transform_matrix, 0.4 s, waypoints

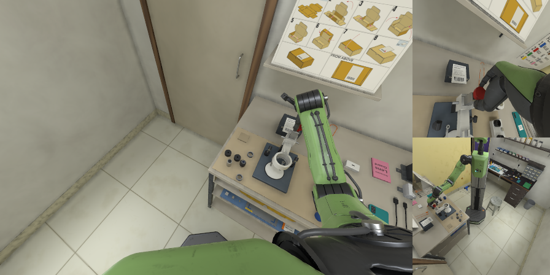R 524 -452 252, -2 -1 -100, 43 -90 1, 23, tips 14 21 124, 17 73 125, 7 44 70, -10 41 62. Base. Camera 122 -8 801, 57 -6 -82, -11 -99 0
matrix: 0.901 0.433 -0.016 0.524 0.433 -0.901 -0.013 -0.452 -0.020 0.005 -1.000 0.252; gripper: 0.023; thumb: 0.014 0.021 0.124; index: 0.017 0.073 0.125; middle: 0.007 0.044 0.070; ring: -0.010 0.041 0.062
base: 0.000 0.000 0.000

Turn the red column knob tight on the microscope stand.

matrix: 0.901 0.433 -0.016 0.524 0.433 -0.901 -0.014 -0.452 -0.020 0.005 -1.000 0.252; gripper: 0.004; thumb: 0.000 0.035 0.125; index: 0.032 0.059 0.124; ring: -0.010 0.041 0.063
